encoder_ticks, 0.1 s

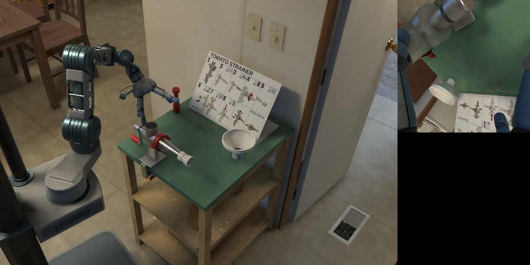R joints -37 -2 12 114 59 49 -34, 535 116 958, 23 -54 -81, 91 42 -3, 160, tips 0 -106 150, 124 0 138, 0 91 157, -124 0 138. Torso joints 526. Base. Camera -152 -1085 2031, 45 60 -66, 80 -60 0
1628,2021,2182,3343,2715,2605,1663,160,0,-106,150,124,0,138,0,91,157,-124,0,138,526,0,0,2048

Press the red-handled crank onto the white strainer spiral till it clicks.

1628,2018,2172,3365,2692,2589,1659,156,0,-83,161,125,0,138,0,91,157,-123,0,139,526,0,0,2048
